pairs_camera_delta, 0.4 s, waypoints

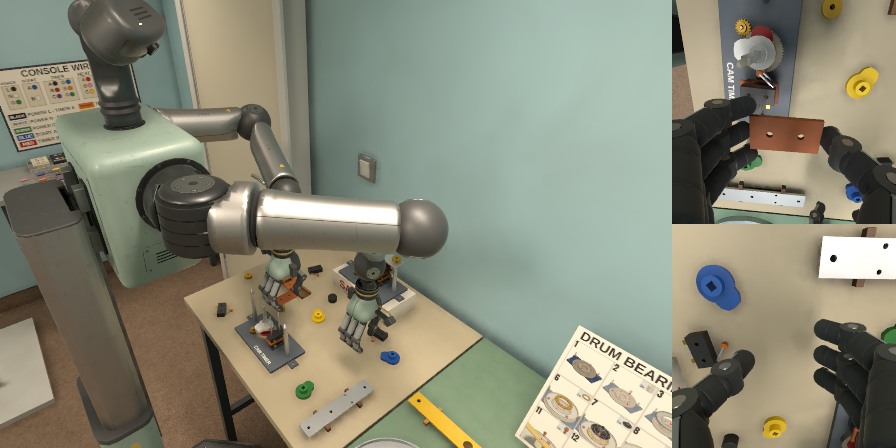R 70 298 1113, -4 87 49, -71 32 -62, 48, tips 0 -34 145, 23 33 146, 0 32 147, -23 32 147. L -140 199 1151, -3 86 51, 77 -30 56, 54, tips 0 38 145, 23 -31 146, 0 -34 147, -23 -29 146. Base. Camera 939, 0 -85 -53

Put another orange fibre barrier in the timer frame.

R: position x=-8 y=-1 z=-10 rotation rx=+0.3 ry=+0.2 rz=-0.3 thumb thumb_x=+0 thumb_y=-1 thumb_z=+0 index index_x=+0 index_y=+0 index_z=+0 middle middle_x=+0 middle_y=+0 middle_z=+0 ring ring_x=+0 ring_y=+0 ring_z=+0 | L: position x=-8 y=+1 z=-9 rotation rx=+0.4 ry=+0.4 rz=-0.5 grip=-15 thumb thumb_x=+0 thumb_y=-5 thumb_z=-1 index index_x=+0 index_y=+1 index_z=+0 middle middle_x=+0 middle_y=+4 middle_z=-1 ring ring_x=+0 ring_y=+0 ring_z=+0 | base forward=-39 left=+0 turn_left=-0.8
